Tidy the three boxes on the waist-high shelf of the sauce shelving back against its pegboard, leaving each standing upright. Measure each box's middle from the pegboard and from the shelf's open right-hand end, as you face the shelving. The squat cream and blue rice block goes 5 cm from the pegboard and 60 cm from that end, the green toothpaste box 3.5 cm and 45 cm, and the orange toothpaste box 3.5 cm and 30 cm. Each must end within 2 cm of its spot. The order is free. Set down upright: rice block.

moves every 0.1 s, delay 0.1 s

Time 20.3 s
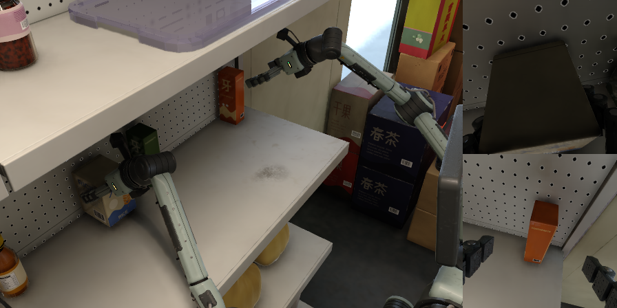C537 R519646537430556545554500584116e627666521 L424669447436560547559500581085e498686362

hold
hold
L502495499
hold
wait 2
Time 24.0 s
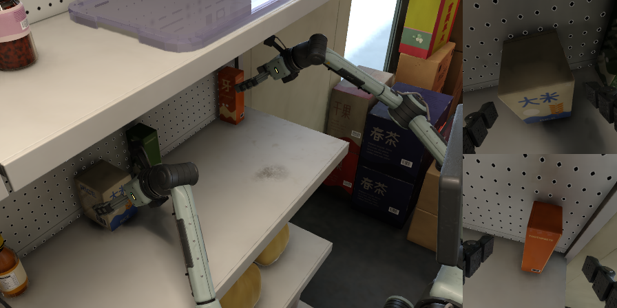C537 R508655544430556545554500584116e620669520 L439667436435559547559500581116e498691350

R476519515501500500500 L536484474
R480516513 L533485477
R486511509 L524489483
R492507506 L514493489
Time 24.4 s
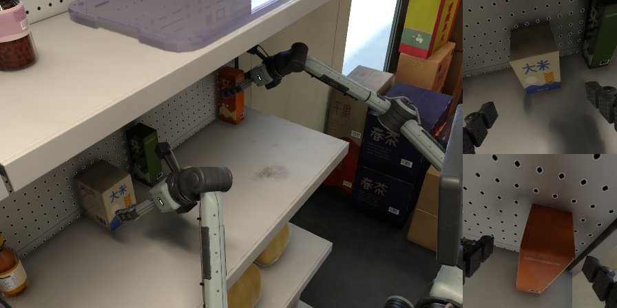C537 R499662550431556545554500584116e614671518 L453661426435559547559500581116e498690342

R496503503 L506497495
R499501501
hold
hold
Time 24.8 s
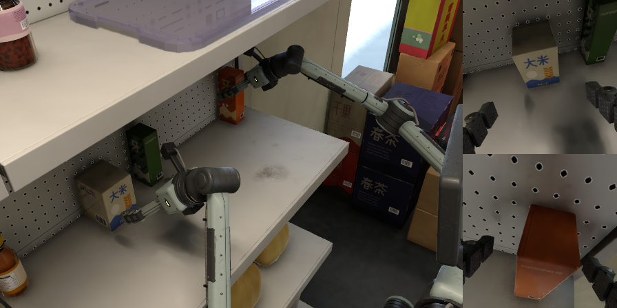C537 R498663550430556545554500584116e614672518 L454660425435560547559500581116e498689342

R500500500500500500460
R500500500500500500460
R500500500500500500460
hold
R500500500500500500460
R500500500500500500460
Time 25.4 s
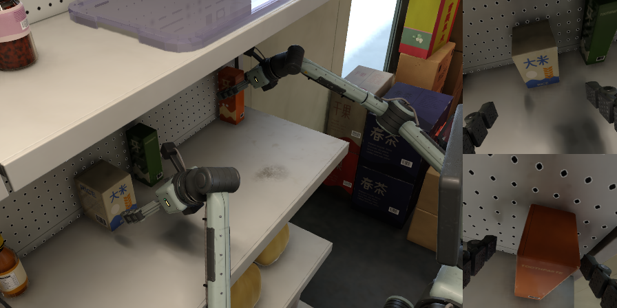C537 R498663550430556545554500584106e614672518 L454660425436560547559500581116e498689342

R500500500500500500460
R500500500500500500460
R500500500500500500460
R500500500500500500460
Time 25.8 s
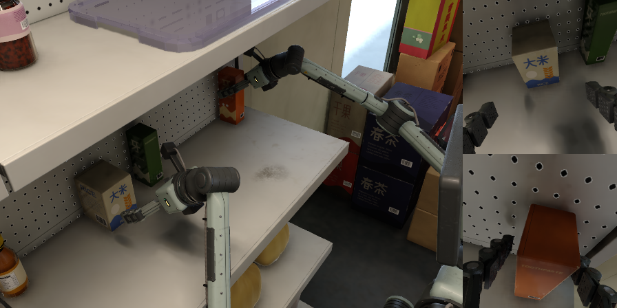C537 R498663550430556545554500584073e614672518 L454660425436560547559500581116e498689342

R500500500500500500460
R500500500500500500460
R500499500500500500490
R500495497500500500490
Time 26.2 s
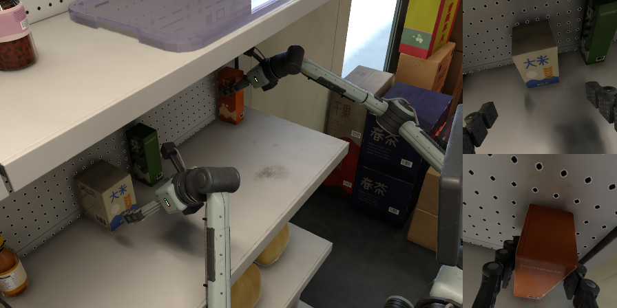C537 R498663550430556545554500584049e614672518 L454660425436560547559500581116e498689342

R498491491500500500490
R490488480500501500500
R481489470
R475493462500502500500
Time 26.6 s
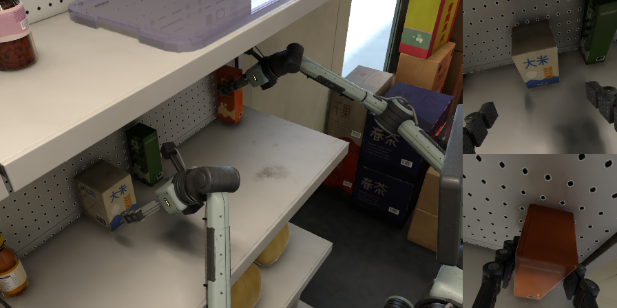C537 R495659544431556545555500584048e609668514 L454660425435560547559500581116e498689342

R473496460500502501500
R472499459500502501500
R471500460500502500500
R471499460500502500500
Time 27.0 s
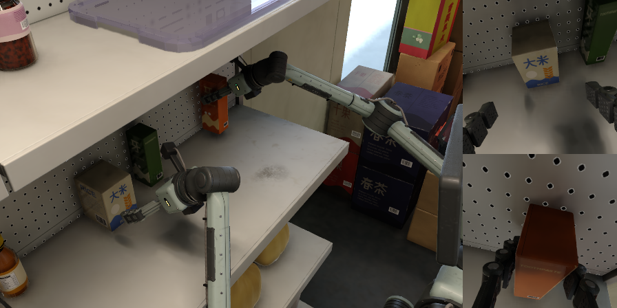C537 R484658529432556547557500582048e600666508 L454660425435560547559500581116e498689342

R472499461501502500500
R473501467 L501499500
R475500476
R482500489
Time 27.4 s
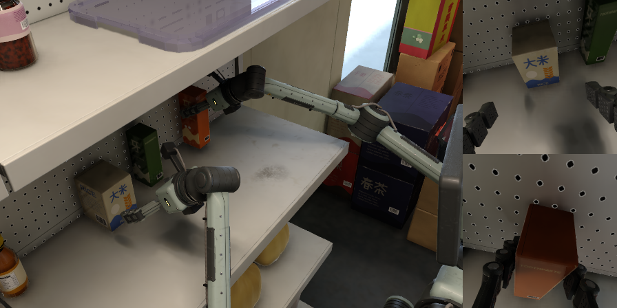C537 R470658511434556549559499580048e585661492 L454660425435560547559500581116e498689342

R489499497
R495500501
hold
R500500500
